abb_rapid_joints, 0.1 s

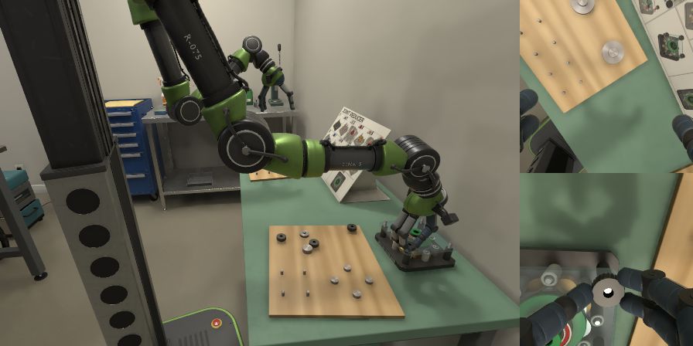R joints 16 16 72 8 -54 166, 592 -359 76, -10 1 -100, -99 8 10, 19, tips 0 -19 145, 12 17 146, -12 18 146. L joints 17 5 123 38 -97 127, 515 280 306, 17 3 -98, 65 -75 10, 111, tips 0 65 146, 12 -64 147, -12 -64 147. Torso joints 825. Base. Camera 74 -748 515, 30 86 -41, 94 -34 -3
T_ROB_R: MoveAbsJ [16.3,16.0,71.9,8.0,-54.2,165.9], vmax, fine, tool0;
T_ROB_R: g_MoveTo 19.3;
T_ROB_R: Set_thumb [0.0,-18.8,145.1];
T_ROB_R: Set_index [11.5,17.4,146.1];
T_ROB_R: Set_middle [-11.5,17.9,145.9];
T_ROB_L: MoveAbsJ [17.1,5.1,123.3,37.6,-96.9,126.7], vmax, fine, tool0;
T_ROB_L: g_MoveTo 111.2;
T_ROB_L: Set_thumb [0.0,64.6,145.5];
T_ROB_L: Set_index [11.5,-63.9,147.0];
T_ROB_L: Set_middle [-11.5,-63.6,146.8];
Set_torso [825.3];
Set_base [0.0,0.0,0.0];

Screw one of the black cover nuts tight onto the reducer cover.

T_ROB_R: MoveAbsJ [17.0,16.1,72.2,13.6,-56.4,155.6], vmax, fine, tool0;
T_ROB_R: g_MoveTo 4.6;
T_ROB_R: Set_thumb [0.0,-15.8,144.1];
T_ROB_R: Set_index [11.5,15.4,145.1];
T_ROB_R: Set_middle [-11.5,15.9,144.9];
T_ROB_L: g_MoveTo 111.8;
T_ROB_L: Set_thumb [0.0,65.4,145.6];
T_ROB_L: Set_index [11.5,-64.5,147.0];
T_ROB_L: Set_middle [-11.5,-63.7,146.7];
Set_base [0.1,0.0,0.0];
